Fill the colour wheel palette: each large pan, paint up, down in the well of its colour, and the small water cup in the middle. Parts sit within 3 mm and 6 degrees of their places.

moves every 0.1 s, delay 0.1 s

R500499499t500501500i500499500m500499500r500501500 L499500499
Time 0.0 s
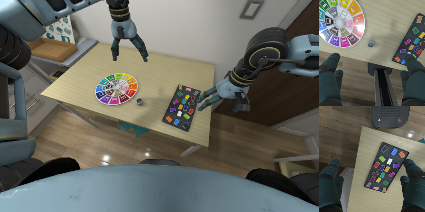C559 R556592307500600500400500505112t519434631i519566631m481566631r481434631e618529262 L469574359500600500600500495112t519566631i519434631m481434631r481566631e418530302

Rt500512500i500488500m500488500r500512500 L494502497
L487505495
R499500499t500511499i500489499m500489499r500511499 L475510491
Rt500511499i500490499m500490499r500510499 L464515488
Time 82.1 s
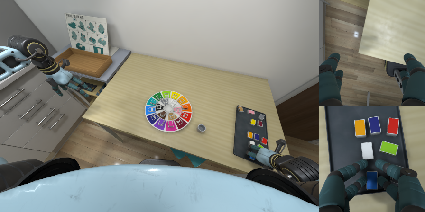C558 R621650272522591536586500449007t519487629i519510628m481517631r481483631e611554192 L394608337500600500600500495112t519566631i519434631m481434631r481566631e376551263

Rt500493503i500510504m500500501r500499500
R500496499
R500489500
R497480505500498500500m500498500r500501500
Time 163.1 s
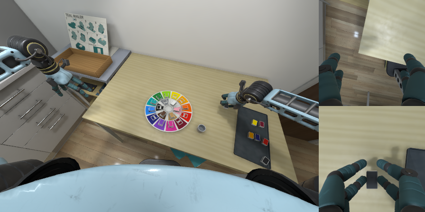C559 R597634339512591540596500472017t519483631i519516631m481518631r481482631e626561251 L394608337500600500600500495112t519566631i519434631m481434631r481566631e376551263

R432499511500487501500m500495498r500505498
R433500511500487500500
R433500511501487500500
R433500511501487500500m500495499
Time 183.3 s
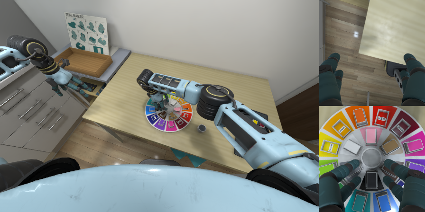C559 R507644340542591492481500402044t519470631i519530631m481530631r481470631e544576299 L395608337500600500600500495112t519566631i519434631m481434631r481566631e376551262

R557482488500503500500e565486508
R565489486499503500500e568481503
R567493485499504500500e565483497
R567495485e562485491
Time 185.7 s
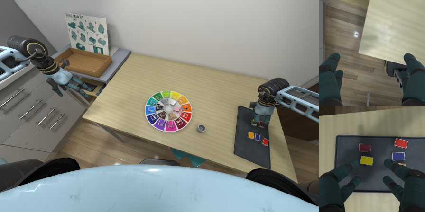C559 R639637314538591482460499409044t519470631i519530631m481530631r481470631e626559253 L394608337500600500600500495112t519566631i519434631m481434631r481566631e376551263

R551512489501503499500
R536515492501502499500
R521516495
R509512498
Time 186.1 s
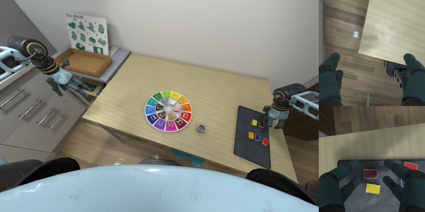C559 R655641310537591481457499410044t519470631i519530631m481530631r481470631e626560251 L394608337500600500600500495112t519566631i519434631m481434631r481566631e375551263

hold
hold
R499500499500501500500
hold
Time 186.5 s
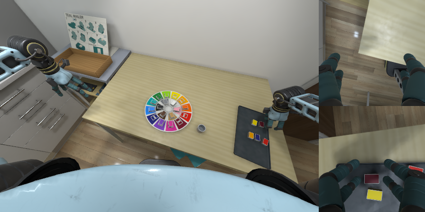C559 R657644310538591481457500410044t519470631i519530631m481530631r481470631e626561252 L394608337500600500600500495112t519566631i519434631m481434631r481566631e376551262

hold
R498505500500499500500
R497510501
R497513501
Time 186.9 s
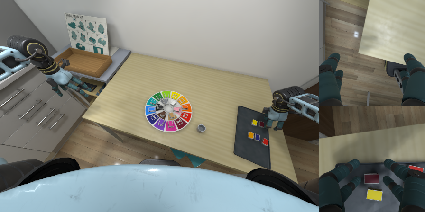C559 R656644310538591481456499410044t519470631i519530631m481530631r481470631e626561252 L394608337500600500600500495112t519566631i519434631m481434631r481566631e376551262

R498513500
R499510500
R500507499
R500504499
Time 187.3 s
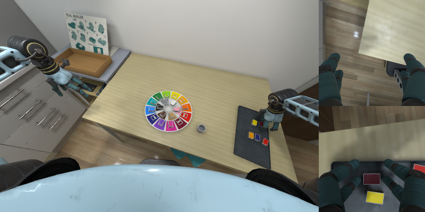C559 R656649311538591481457499410044t519470631i519530631m481530631r481470631e625562254 L394608337500600500600500495112t519566631i519434631m481434631r481566631e376551262

hold
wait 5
R499499500
hold
hold
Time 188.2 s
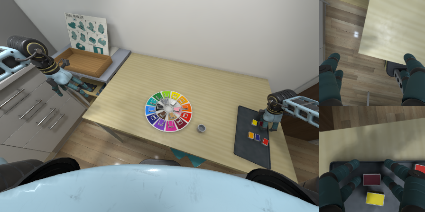C559 R656650311538591481457499410044t519470631i519530631m481530631r481470631e625563255 L394608337500600500600500495112t519566631i519434631m481434631r481566631e376551262

Rt500505500i500495500m500496500r500504500
hold
Rt500505500i500495500m500496500r500504500
Rt500501500i500498500m500499500r500501500
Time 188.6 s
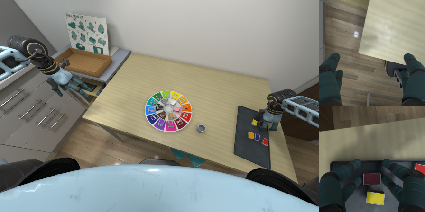C559 R655650311538591481457499410036t519474631i519526631m481527631r481473631e625563255 L394608337500600500600500495112t519566631i519434631m481434631r481566631e376551262

Rt500507498i500490497m500490498r500510498
Rt500501500i500499500m500498500r500502500
Rt500505498i500492498m500492498r500508498
Rt500498501i500503501m500499501r500501501
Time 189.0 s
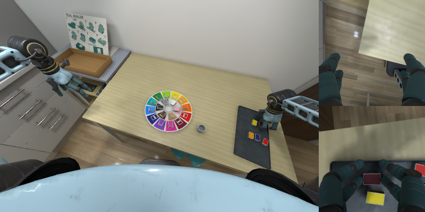C559 R655650311538591481457499410026t519478630i519520630m481524631r481476631e625563255 L394608337500600500600500495112t519566631i519434631m481434631r481566631e376551262

R499496499
R499489499
R495479499501499500500m500498500r500502500
R488469500500497500500
R474467501500493500500
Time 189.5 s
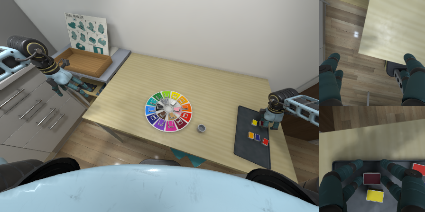C559 R655647311538591481457499410030t519477631i519523631m481525632r481475632e625562253 L394608337500600500600500495112t519566631i519434631m481434631r481566631e375551262

R459471502500490500500m500497499r500503499
R446479502500488500500
R439486503500486500500
R436491503500485500500m500497499
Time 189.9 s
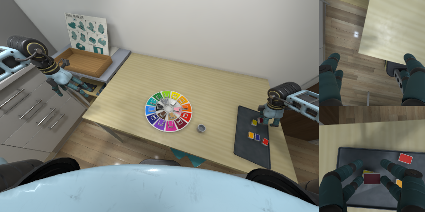C559 R643637312540591486466500406030t519477631i519523631m481525631r481475631e627559248 L394608337500600500600500495112t519566631i519434631m481434631r481566631e376551263

R435495503500485500500r500503499e499498511
R435497503499485500500
R435497503499485501500m500496499r500504499
R434498503499485501500
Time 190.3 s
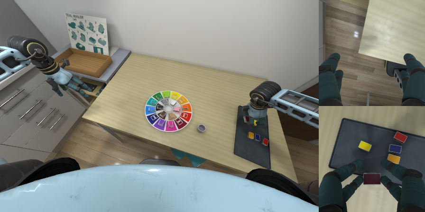C559 R625635313542590493481501402030t519477631i519523631m481524631r481476631e626558250 L394608337500600500600500495112t519566631i519434631m481434631r481566631e376551263

R435499503500485501500
R435499503500485501500
R435500503500485501500
R435500503500485501500
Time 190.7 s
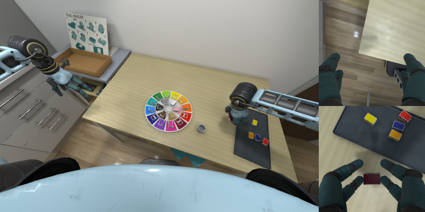C559 R603634314543590500499500400030t519477631i519523631m481524631r481476631e624560259 L394608337500600500600500495112t519566631i519434631m481434631r481566631e376551262

R435500503500485501500m500495499r500505499
R435500503500485500500
R435501503500485500500e469508544
R435502503500485501500
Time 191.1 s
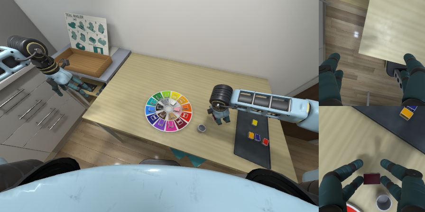C559 R578634316542590508519500402030t519477631i519523631m481524631r481476631e617563272 L394608337500600500600500495112t519566631i519434631m481434631r481566631e376551262

R436502503500485501500
R436503503500485501500
R436504503500485501500
R439508503500485501500
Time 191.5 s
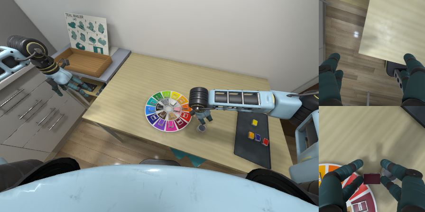C559 R555635318540590515536500407030t519477631i519523631m481524631r481476631e604566287 L394608337500600500600500495112t519566631i519434631m481434631r481566631e376551262

R445512502500485501500r500506499
R458515501500487501500m500494499
R473517501500490501500
R487515500500494501500
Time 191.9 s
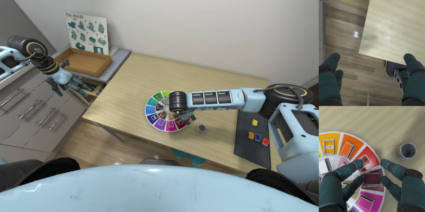C559 R536638319537590521551499414030t519477631i519523631m481524631r481476631e590571295 L394608337500600500600500495112t519566631i519434631m481434631r481566631e376551262

R496510500
hold
hold
hold
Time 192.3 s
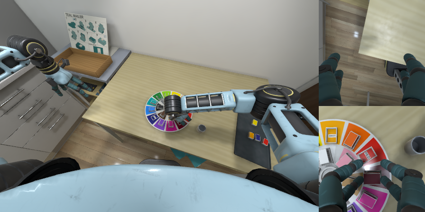C559 R532642319535591523556499417030t519477631i519523631m481524631r481476631e586573296 L394608337500600500600500495112t519566631i519434631m481434631r481566631e376551262

Rr500506499
hold
hold
R502499499m500493498
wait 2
Rr500507499
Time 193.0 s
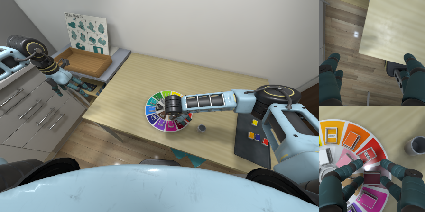C559 R533642319535591523556500417030t519477631i519523631m481524631r481476631e587573296 L394608337500600500600500495112t519566631i519434631m481434631r481566631e376551262

hold
Rr500507498
R500503498501499500500
R500508497
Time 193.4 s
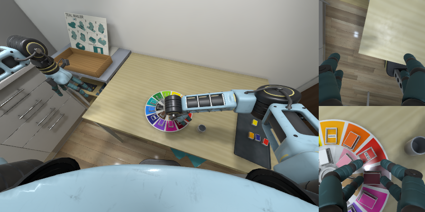C559 R533642319535591523556500417030t519477631i519523631m481524631r481476632e587573296 L394608337500600500600500495112t519566631i519434631m481434631r481566631e376551262

R499512497r500507498
R500512498
R500510499
R501508499
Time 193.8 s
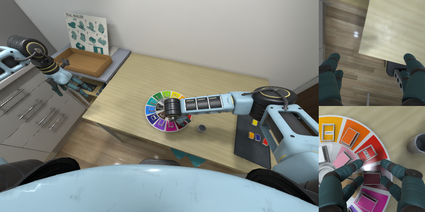C559 R532646319535591524556500417030t519477631i519523631m481524631r481476631e586574296 L394608337500600500600500495112t519566631i519434631m481434631r481566631e376551262

R501505499
Rr500507498
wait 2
Rt500494500i500506500m500498499r500500499
Rm500499499r500499499
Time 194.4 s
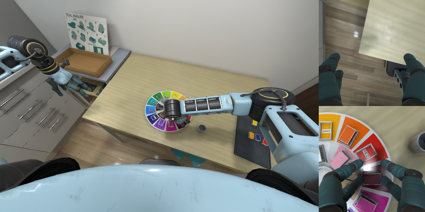C559 R532648319535591524556500417030t519477631i519523631m481525631r481477631e586575296 L394608337500600500600500495112t519566631i519434631m481434631r481566631e376551262

Rm500500499r500498499
Rr500498499
Rm500501500r500497500
Rr500496501
Rm500501500
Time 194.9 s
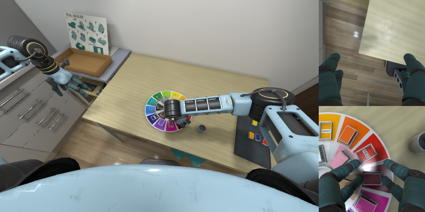C559 R532648319535591524556500417042t519471631i519529631m481526630r481474630e586575296 L394608337500600500600500495112t519566631i519434631m481434631r481566631e376551262

Rm500502500
Rm500502501
Rr500498501
L501499499
Rr500497501
R501496499
R501489499
R506481499500499500500r500497500
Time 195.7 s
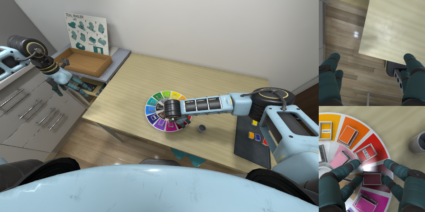C559 R532648319535591524556500417042t519471631i519529631m481529631r481472631e586575296 L394608337500600500600500495112t519566631i519434631m481434631r481566631e376551262

R517474499r500499500
R533473499500497500500r500501500
R548478498500496500500
R558485498500495500500
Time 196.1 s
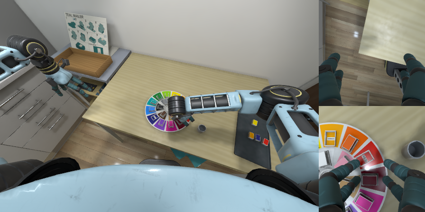C559 R537640319534591525558500418042t519471631i519529631m481529631r481470631e592571294 L394608337500600500600500495112t519566631i519434631m481434631r481566631e376551262

R563491498500495500500e552479462
R565495498499495499500
R565496499500495499500
R565498498500495499500
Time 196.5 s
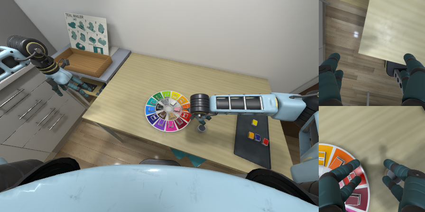C559 R557636319532591527563501422042t519471631i519529631m481529631r481471631e609564282 L394608337500600500600500495112t519566631i519434631m481434631r481566631e376551262

R565498498500494500500
R565499497500494500500
R565499498500494499500
R565499498500495499500
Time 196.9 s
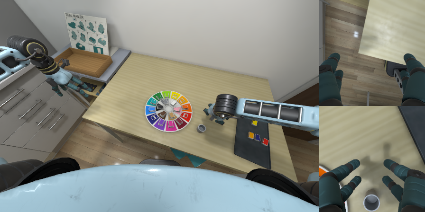C559 R579636318530591529568500427042t519471631i519529631m481529631r481471631e622560263 L394608337500600500600500495112t519566631i519434631m481434631r481566631e376551262

R565499498500495499500
R565500498500494500500
R565501498501494500500
R565501498501494500500
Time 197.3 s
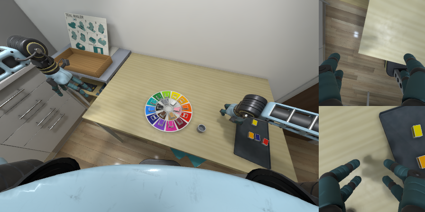C559 R601636318529591530573500431042t519471631i519529631m481529631r481471631e627557244 L394608337500600500600500495112t519566631i519434631m481434631r481566631e376551263

R564502498501494499500
R564502498500494499500
R564504499500494499500
R561507498500495499500
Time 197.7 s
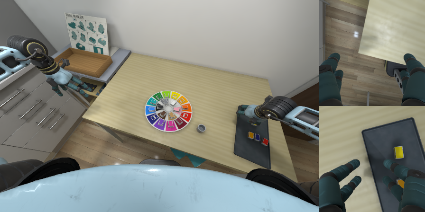C559 R623636318526591533577500437042t519471631i519529631m481529631r481471631e628556233 L394608337500600500600500495112t519566631i519434631m481434631r481566631e376551263

R555511498501495499500
R542515498501495500500
R527518499
R513515500500498500500
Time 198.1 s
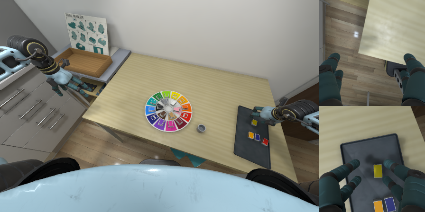C559 R642640318524591534581500442042t519471631i519529631m481529631r481471631e628555231 L394608337500600500600500495112t519566631i519434631m481434631r481566631e376551263

R505509499500499499500
R501503499
hold
hold
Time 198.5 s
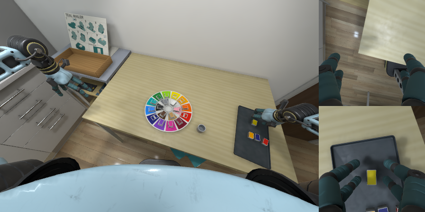C559 R646644318524591535582500443042t519471631i519529631m481529631r481471631e628556232 L394608337500600500600500495112t519566631i519434631m481434631r481566631e376551263

hold
hold
R498499500
hold
hold
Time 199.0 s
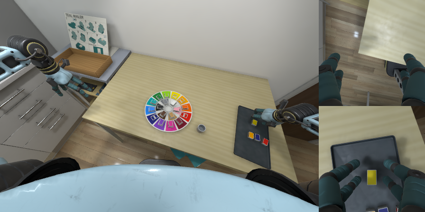C559 R645644318524591535583500443042t519471631i519529631m481529631r481471631e628556232 L394608337500600500600500495112t519566631i519434631m481434631r481566631e376551263

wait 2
R500500499t500505500i500495500m500494500r500506500
hold
Rt500505500r500506500
Rt500503499i500496499m500495499r500505499
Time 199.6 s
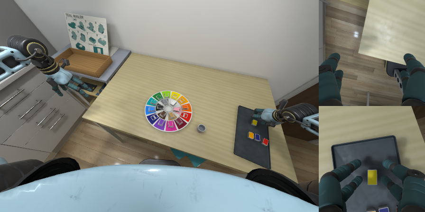C559 R645644318524591535582500443036t519474631i519526631m481525631r481475631e628556233 L394608337500600500600500495112t519566631i519434631m481434631r481566631e376551263

Rt500509498i500487497m500486496r500514496
Rt500501500i500498500m500499500r500500499
Rm500503501r500497501
hold
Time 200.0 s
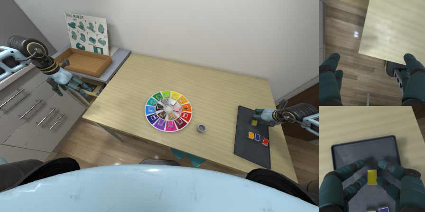C559 R645644318524591535582500443021t519481630i519518629m481516630r481483629e628556233 L394608337500600500600500495112t519566631i519434631m481434631r481566631e376551263

R500502499r500497501
R500507499500499500500m500502500
R500512499
R500513499
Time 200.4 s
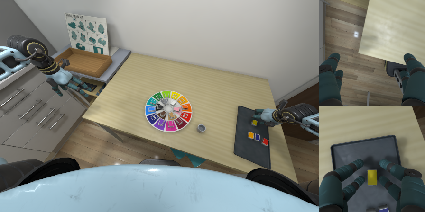C559 R645644318524591535582500443028t519478631i519522631m481522631r481478631e628556233 L394608337500600500600500495112t519566631i519434631m481434631r481566631e376551263

R500512499
R500509498
R499506499
hold
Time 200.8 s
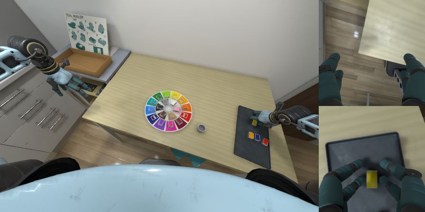C559 R645649318524591535583500444028t519478631i519522631m481523631r481478631e628557235 L394608337500600500600500495112t519566631i519434631m481434631r481566631e376551263

hold
hold
Rt500505500i500496500m500495500r500505500
hold
Ri500496500m500495500
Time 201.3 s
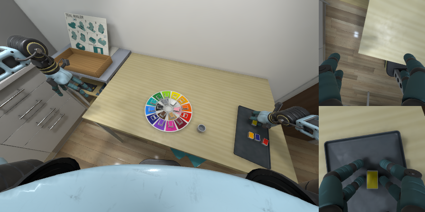C559 R645650318524591535583500444027t519479631i519521631m481522631r481479631e628557236 L394608337500600500600500495112t519566631i519434631m481434631r481566631e376551263

Rt500503499i500496499m500495498r500505498
Rt500508497i500488496m500487495r500513495
Rt500512495i500482493m500480492r500520492
R500498499t500509497i500486494m500482493r500518493
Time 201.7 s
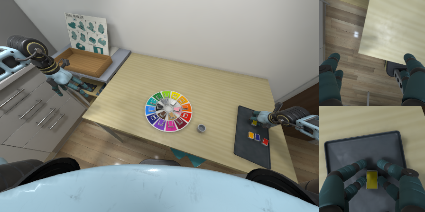C559 R645650318524591535583500444013t519485630i519515630m481517630r481483631e628557236 L394608337500600500600500495112t519566631i519434631m481434631r481566631e376551263

R500492499t500493503i500508504m500500501r500500501
R499483500t500491504i500512505
R492473503m500500501
R482467507500499500500
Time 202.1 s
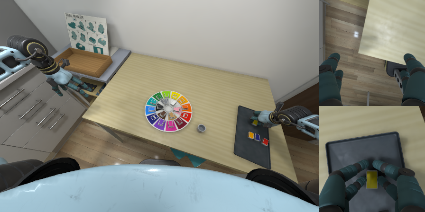C559 R645648318524591535583500444010t519485630i519512629m481518631r481482631e628556234 L394608337500600500600500495112t519566631i519434631m481434631r481566631e376551263

R466469513m500498500
R453475518500498500500
R444483523r500502499
R439489524500498500500m500497499
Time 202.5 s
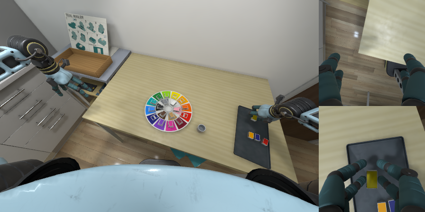C559 R636638322523591535584500445017t519483631i519516631m481518632r481482632e628555233 L394608337500600500600500495112t519566631i519434631m481434631r481566631e376551263

R438493525500498500500r500503499
R438495524500498501500
R438496525500498501500
R438497524500498501500m500497498r500503499e491506546
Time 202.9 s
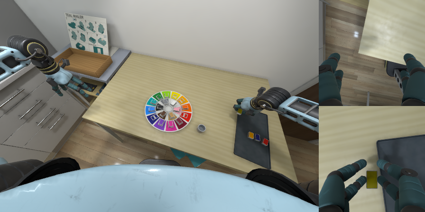C559 R615635330523591536585500447017t519483631i519517631m481518632r481482631e627557244 L394608337500600500600500495112t519566631i519434631m481434631r481566631e376551263

R438498524500497500500
R439498524r500504499
R439499524501497500500m500496499
R439499525
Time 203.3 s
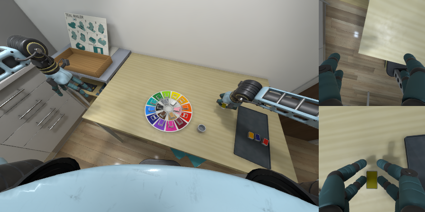C559 R594634339522591536586499449017t519483631i519517631m481518631r481482631e624560259 L394608337500600500600500495112t519566631i519434631m481434631r481566631e376551262

R439500524500498501500
R439500524500498501500e466507549
R438500524500497500500r500504499e463504547
R438500524
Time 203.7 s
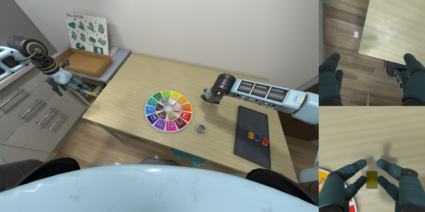C559 R573634347521591536587500451017t519483631i519517631m481518631r481482631e615563276 L394608337500600500600500495112t519566631i519434631m481434631r481566631e376551262

R439501524501498500500
R439501524501498501500m500495499r500505498
R439503524501497501500
R440505523
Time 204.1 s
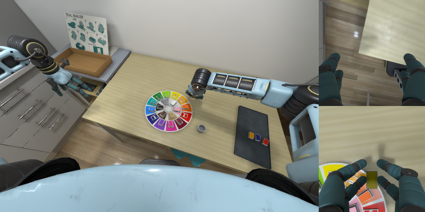C559 R552635356520591537588499453017t519483631i519517631m481518631r481482631e600565290 L394608337500600500600500495112t519566631i519434631m481434631r481566631e376551262

R445509521
R453513518501498500500r500505499
R468516513
R482517507501498501500
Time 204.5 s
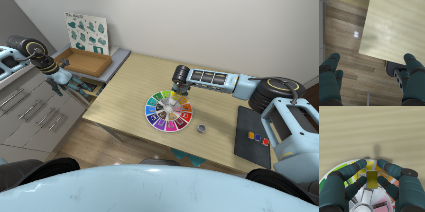C559 R533637364519591537589499455017t519483631i519517631m481518631r481483631e582568299 L394608336500600500600500495112t519566631i519434631m481434631r481566631e376551262

R493513503m500494499
hold
hold
Rm500494498r500506498
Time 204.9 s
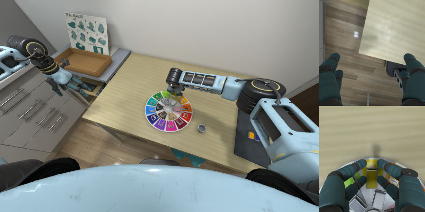C559 R528642366518591538590500456017t519483631i519517631m481518632r481482631e576571300 L394608336500600500600500495112t519566631i519434631m481434631r481566631e376551262

hold
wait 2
R502499498
R503499498
Rm500494497
